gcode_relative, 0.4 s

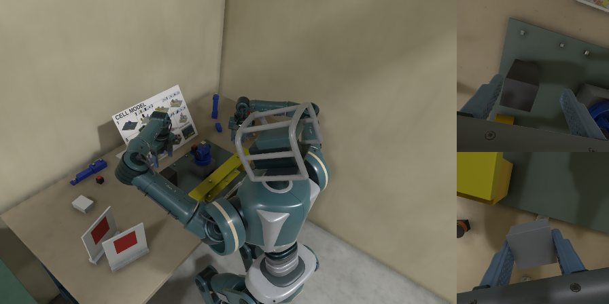R 491 -256 113, 1 -1 -100, 71 70 0, 47. L 509 161 167, 0 0 -100, 32 -95 0, 76. Base. Camera -337 567 1029, 55 -51 -65, -62 -78 9

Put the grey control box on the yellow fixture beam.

T1 G91 G1 X-14.3 Y77.5 Z45.8 A0.1 B0.2 C-7.7 S43.8
